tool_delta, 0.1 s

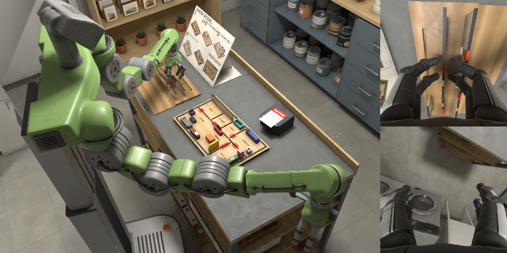R 271 1054 533, 0 100 0, 61 0 79, 126, tips 18 -74 147, 18 74 147, -18 74 147, -18 -74 147. L -202 1267 1569, 0 100 0, -89 0 -46, 17, tips 18 17 147, 18 -17 146, -18 -16 146, -18 17 147. Base. Camera 1353, -7 73 68, 100 10 0

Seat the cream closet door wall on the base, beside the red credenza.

R500500500 L500500502500500500501t500500500i500499500m500499500r500500500 B500500500
